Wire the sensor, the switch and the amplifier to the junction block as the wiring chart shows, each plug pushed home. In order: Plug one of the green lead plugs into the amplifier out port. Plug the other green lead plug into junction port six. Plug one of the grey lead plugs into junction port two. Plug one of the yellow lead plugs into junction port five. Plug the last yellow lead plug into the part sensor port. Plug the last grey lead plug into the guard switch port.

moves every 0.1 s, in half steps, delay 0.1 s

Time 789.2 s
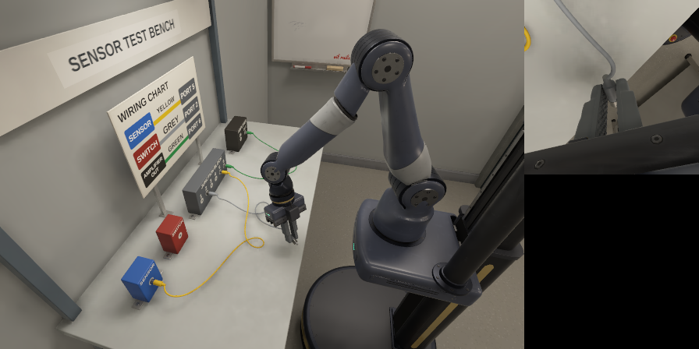C540 R522670370519594471585499553013e561547385

R446482488501560502500
R446482488500560500500
R447482490500558500500
R445482491501558502500
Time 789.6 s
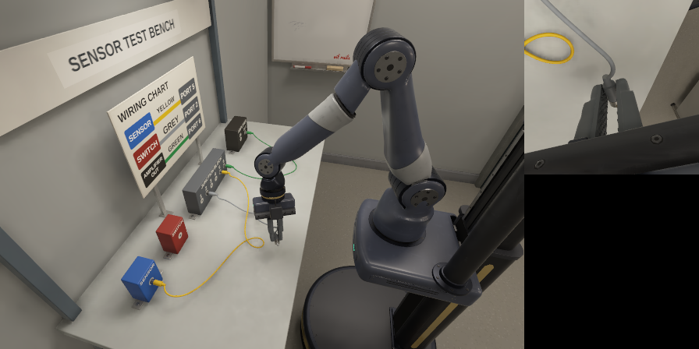C540 R510666367504594466599499511013e562546385

R445482491501560502500
R446482492501560502500
R446484492500560500500
R446486492500560500500
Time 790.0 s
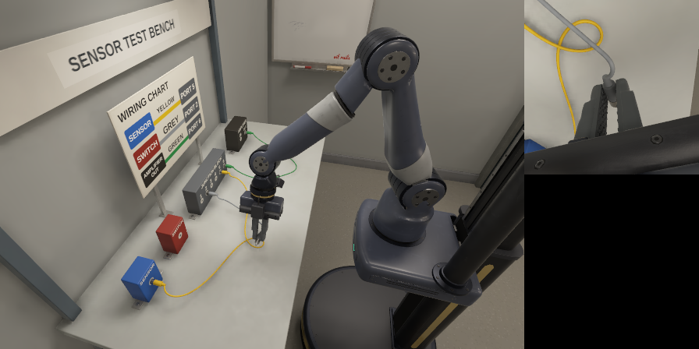C540 R495661365487594469592500460013e563546383

R446490494501558502500
R445496497501558502500
R445502500500560500500
R445506501500560500500
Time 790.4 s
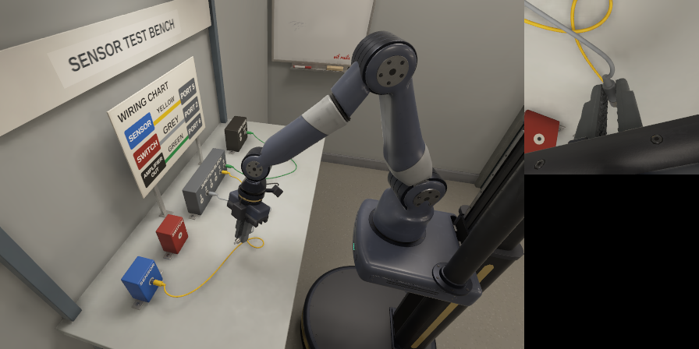C540 R484661364476594477569500428013e561547381

R445508501500560500500
R447510501500560500500
R445508501501562502500
R448508502503560501500
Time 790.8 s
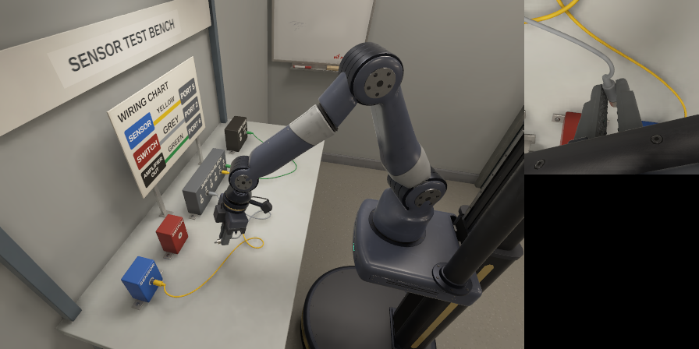C540 R470663364468594492525500403013e553552377

R448508502500560500500
R448510502500556500500
R452510505500548500500
R454512506501536502500
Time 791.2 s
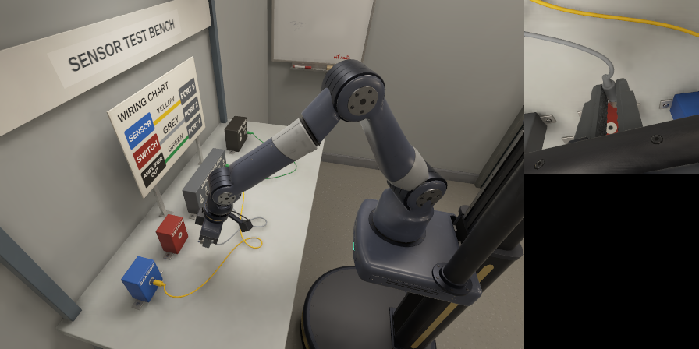C540 R460665364468595504488500401013e547558374

R461512507501522502500
R468512508500512500500
R479508508
R487504506
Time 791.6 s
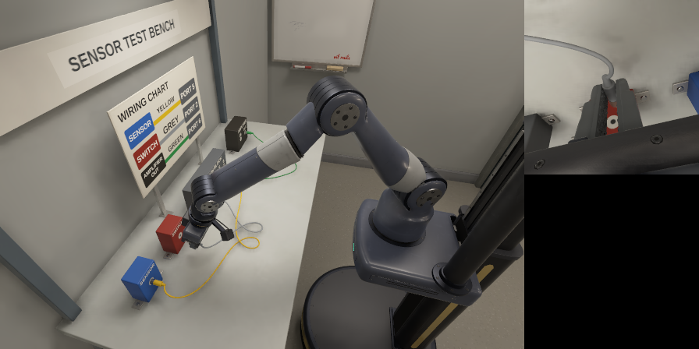C540 R451668365469595509473500404013e539565372

hold
hold
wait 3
R504496503
hold
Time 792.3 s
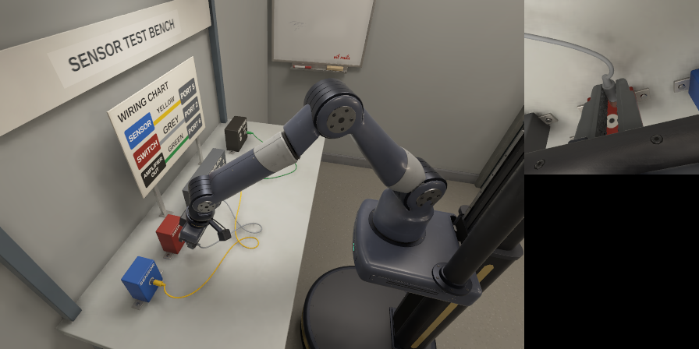C540 R450668366469595509473500404013e538566372

hold
hold
R499498512
R494498520
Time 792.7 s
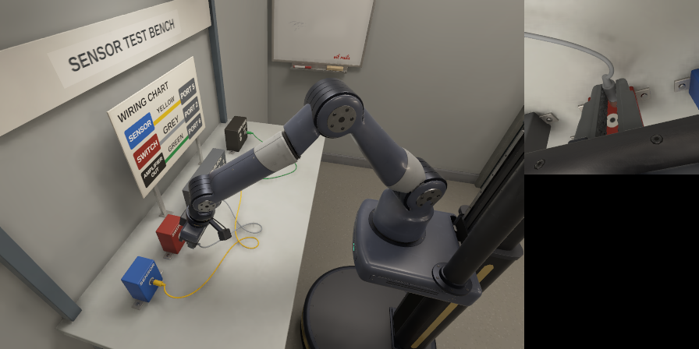C540 R450668366469595509473500404013e538566372

R491498522
R490498516
R490498511
R488498508
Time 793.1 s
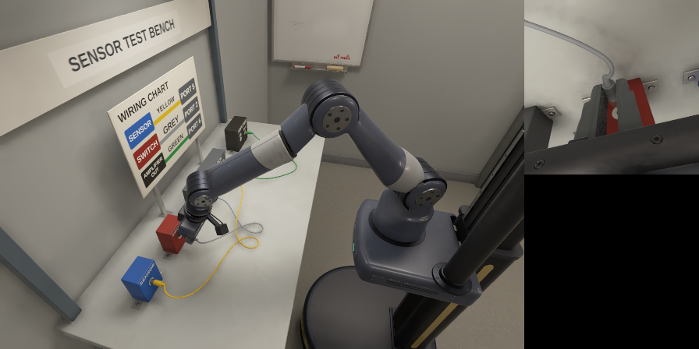C540 R448668370469595509473500404013e537567374

R487498506
R488498503
R485498505
R481500507
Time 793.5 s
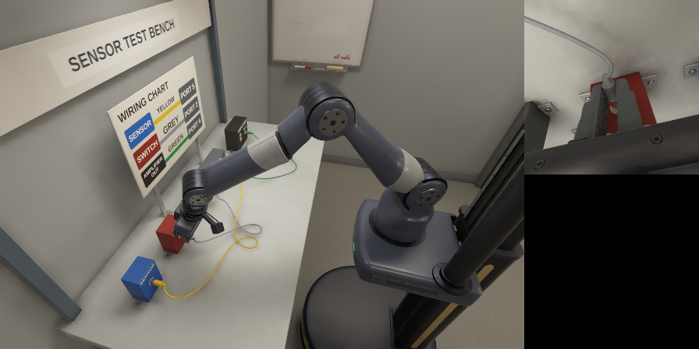C540 R445668371469595509473500404013e536569375

R481500507
R479500508500500504500
R486500507
R487500506
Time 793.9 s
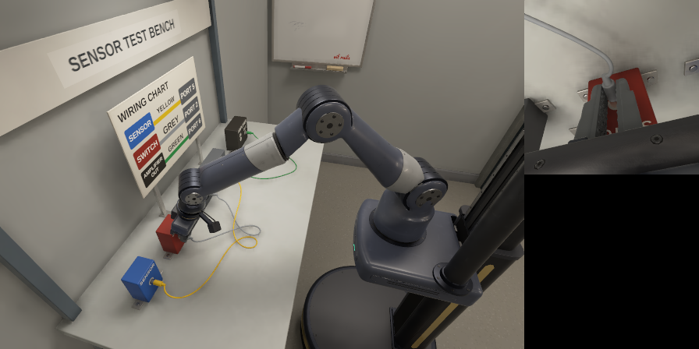C540 R444668371470595509473500404013e534570375

R495500503
R503500501
hold
R504498503
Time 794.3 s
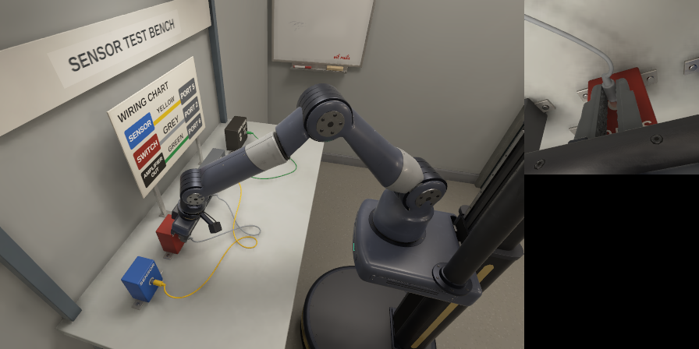C540 R444668371468594509473500404013e535569375

hold
hold
R505498502
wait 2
R499498503
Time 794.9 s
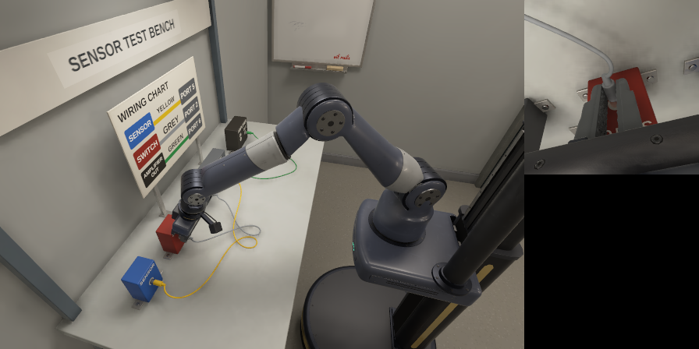C540 R444668371468594509473500404013e535569375

R494498505
R487498506
R484500508
hold
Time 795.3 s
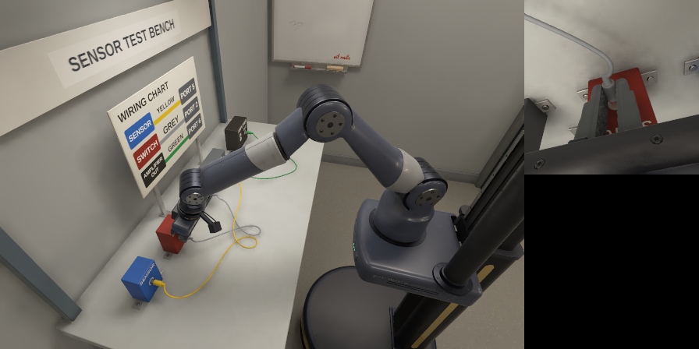C540 R444668371470595509473500404013e534570375

R486500507
R495500503
R503500501
R505500502
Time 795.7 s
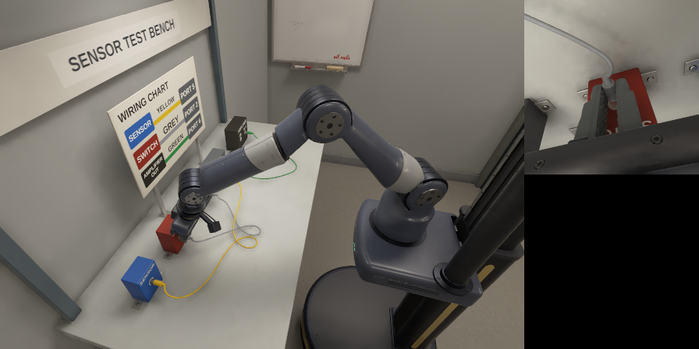C540 R444668371469595509473500404013e535570375

hold
hold
R504498503500500500517
hold
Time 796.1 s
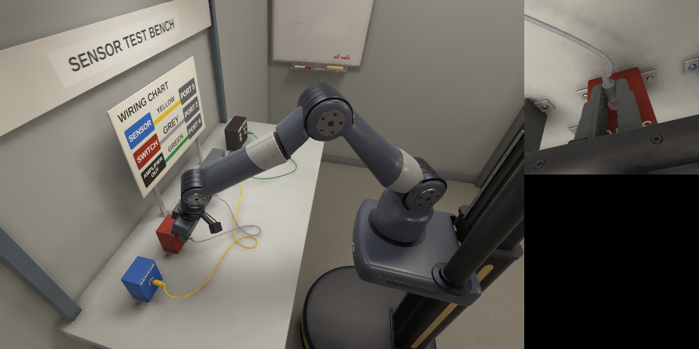C540 R444668371468594509473500404015e535569375

hold
hold
hold
hold
R503494501500500500508
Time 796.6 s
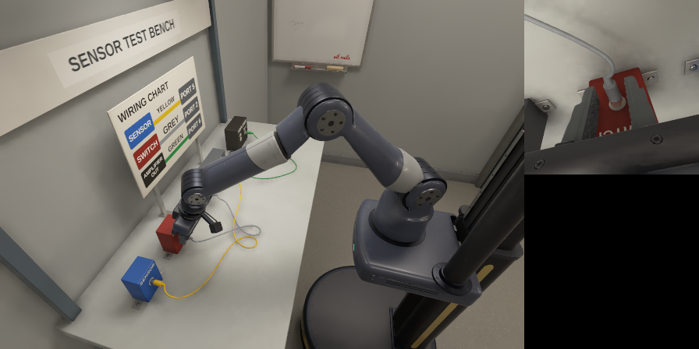C540 R444668371468594509473500404030e535569375

R504488500
R511478499500500500510
R519468502501500502500
R532458512
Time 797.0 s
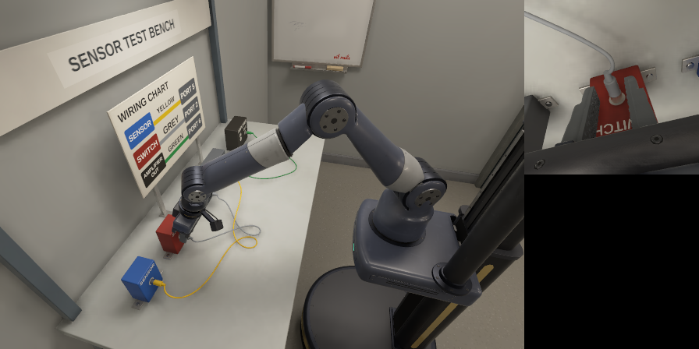C540 R445665371468594509473500404030e536568375

R548454522500498504500
R562454533502496508500
R572458541502494510500
R578460547502494510500
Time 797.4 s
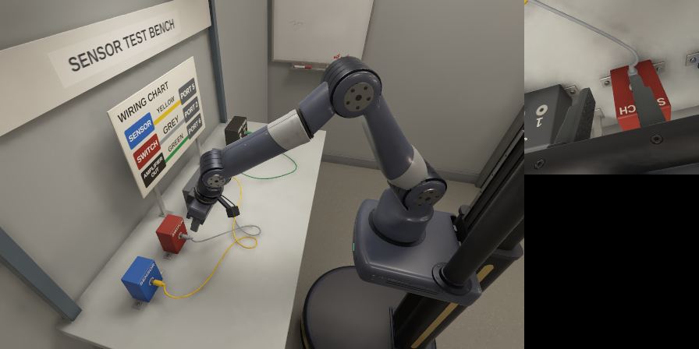C540 R456656376463593509475500403040e547557377

R580462548501494511500
R578462547501494511500
R578462547502494510500
R578462547502496510500
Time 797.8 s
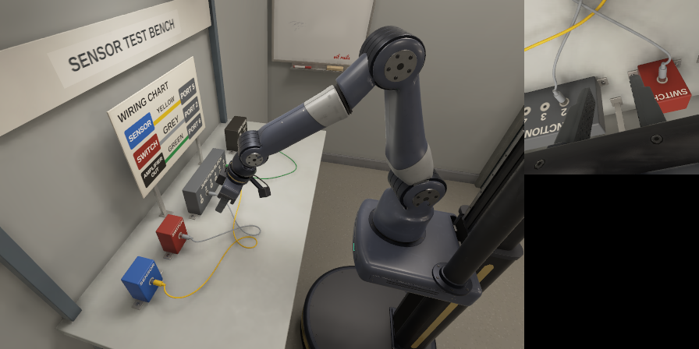C540 R473647387455589508480499402040e565545382

R580462548502496508500
R580462548502494508500
R578464547502494510500
R578464547502494510500
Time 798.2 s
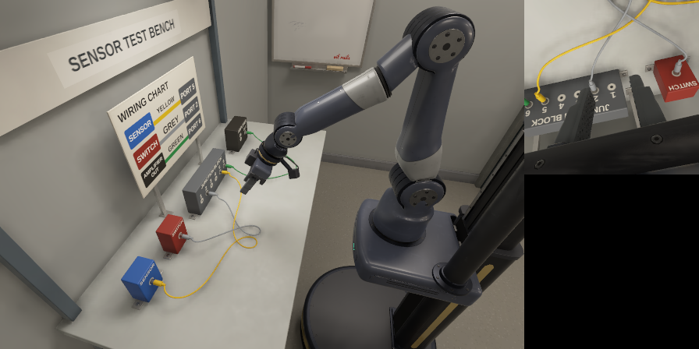C540 R490639397448585507484499401040e585538385

R577464546502494510500
R573464543502494510500
R564468538502496508500
R549476530501498506500
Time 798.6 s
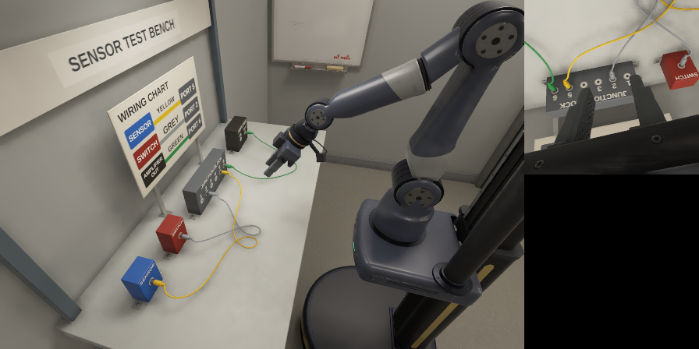C540 R507631407441580506489500401040e606536383

R532484520502498504500
R517492512501498502500
hold
hold
